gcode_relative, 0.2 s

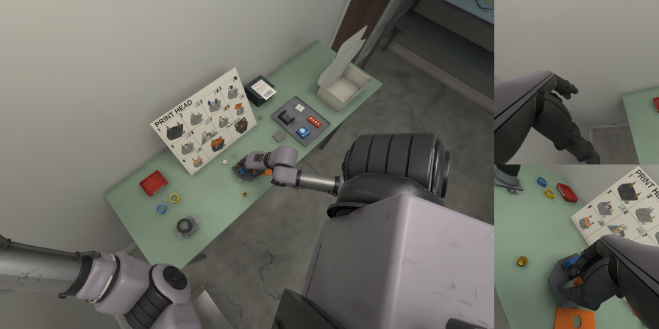R 279 -345 929, 0 -4 -100, 99 11 0, 20, tips 15 28 124, 22 63 125, 5 62 125, -12 42 58, -27 39 53. L 606 140 1349, 0 0 -100, -100 0 0, 96, tips 15 12 123, 26 -105 124, 5 -106 125, -16 -106 122, -40 -102 103. Base. Head -66 68. Camera 183 -52 1764, 15 -34 -93, -92 -40 0

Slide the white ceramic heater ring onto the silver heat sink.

T1 G91 G1 X0.1 Y0.2 Z15.1 A0.0 B0.0 C0.0 S22.8
T1 M100 (thumb) -1.0 2.7 -0.5
T1 M100 (index) 0.4 0.5 1.3
T1 M100 (middle) 0.0 -1.2 0.1
T1 M100 (ring) 0.1 -0.9 3.7
T1 M100 (little) 0.1 -0.2 2.4
